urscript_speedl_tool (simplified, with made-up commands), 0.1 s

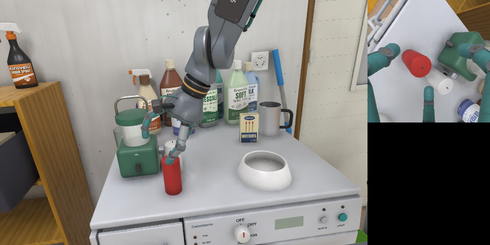R -63 248 502, -49 87 11, -23 -25 94, 90, tips 0 -53 147, 46 27 147, -46 27 147. Camera 1229, -3 36 93, 100 8 0

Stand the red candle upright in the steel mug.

speedl(in_tool([-0.010, 0.002, 0.002, 0.00, 0.00, 0.00]), a=5)
rq_move(93)
set_thumb([0.000, 0.000, 0.000])
set_index([0.000, 0.000, 0.000])
set_middle([0.000, 0.000, 0.000])
